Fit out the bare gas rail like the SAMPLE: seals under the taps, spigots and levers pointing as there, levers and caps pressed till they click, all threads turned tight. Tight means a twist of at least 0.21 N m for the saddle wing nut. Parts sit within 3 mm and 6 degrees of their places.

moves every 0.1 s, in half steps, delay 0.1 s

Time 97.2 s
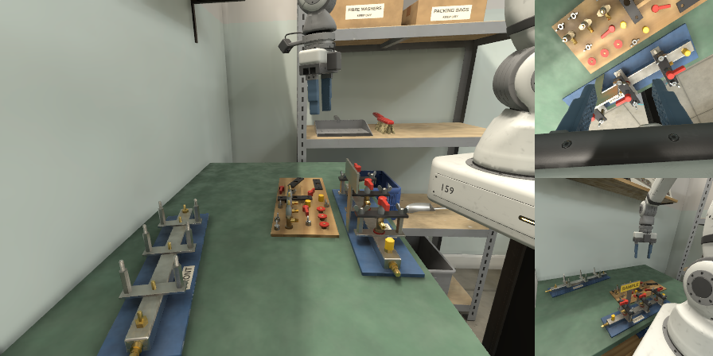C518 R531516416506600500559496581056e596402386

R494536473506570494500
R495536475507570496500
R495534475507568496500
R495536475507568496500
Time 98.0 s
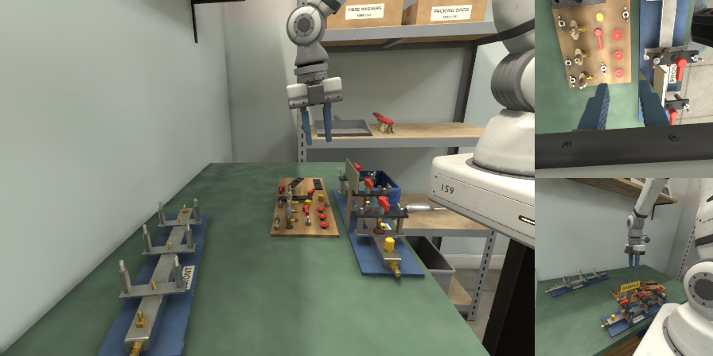C518 R528532406514599500599486490032e582406387

R494538476511570496500
R496538477511570496500
R496538477511568496500
R496538477511568496500
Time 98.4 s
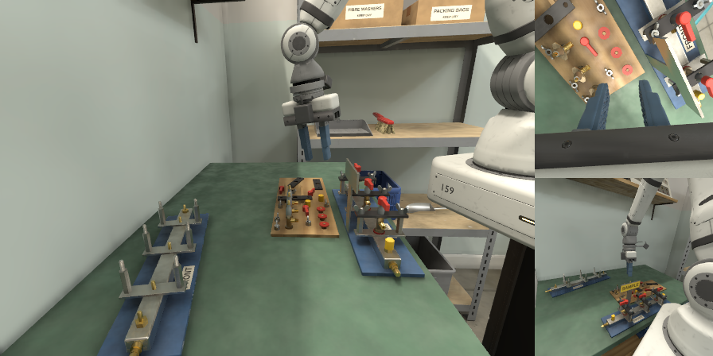C518 R527540400517598500580486442032e575410387

R495536478512568498500
R495534482512560498500
R497530486510552497500
R496524489508542498500
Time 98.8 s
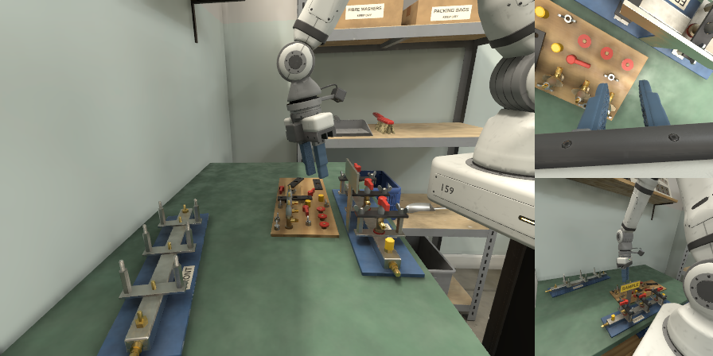C518 R526548396520598499544490411032e567414386

R498518492506532499500
R500512496504522500500
R501508497504514500500
R502504499
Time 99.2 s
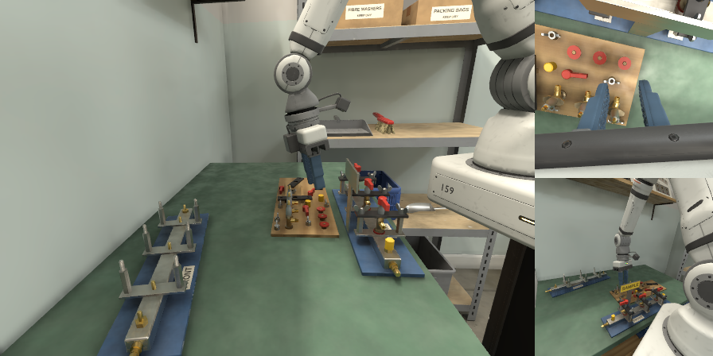C518 R525552394521598499520495402032e563416386

R500502500500502500500
R500500500500502500500
hold
hold
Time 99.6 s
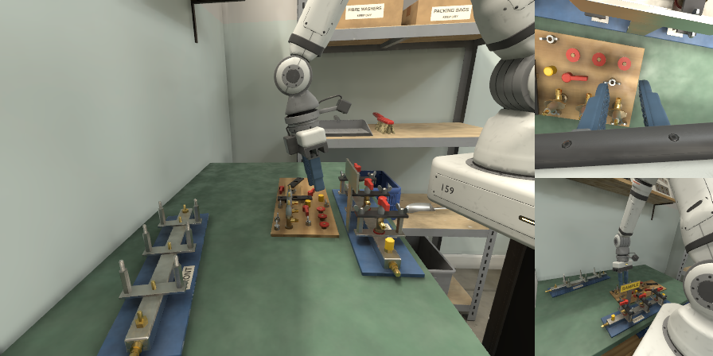C518 R526553394521598499516496401032e562417386

hold
R503510501
R504520500
R506532499
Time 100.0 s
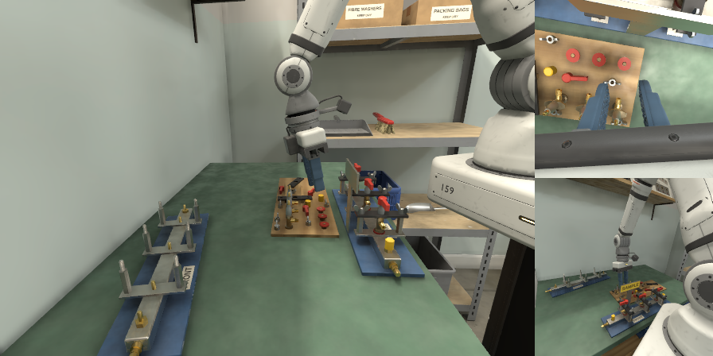C518 R526554394521598499516496401032e562417386

R508538498
R509544500
R509546500
R511546499
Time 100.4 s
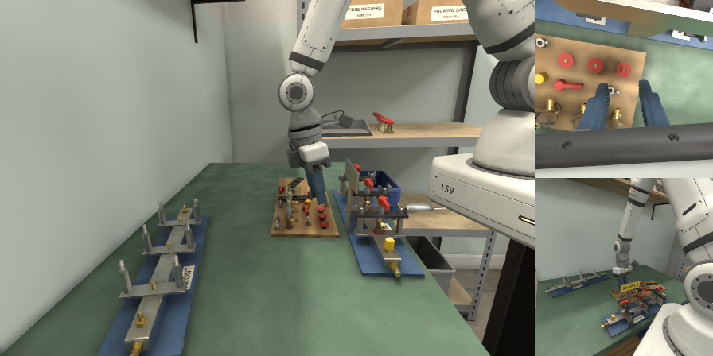C518 R527562393521598499516496401032e557421387

R511544499
R509540500
R507534501
R505524502
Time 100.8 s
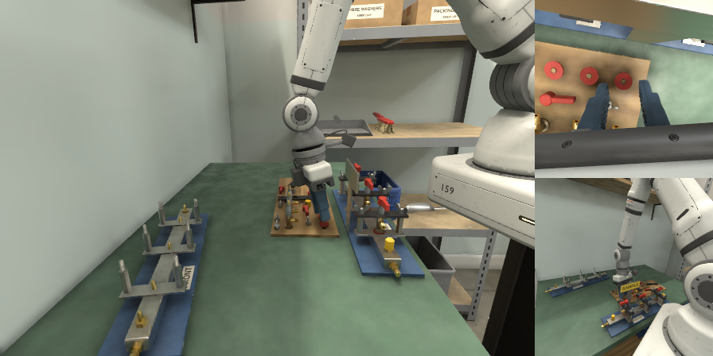C518 R529571393522598499516496401032e550427388

R504518500
R502510499
R502506499
hold
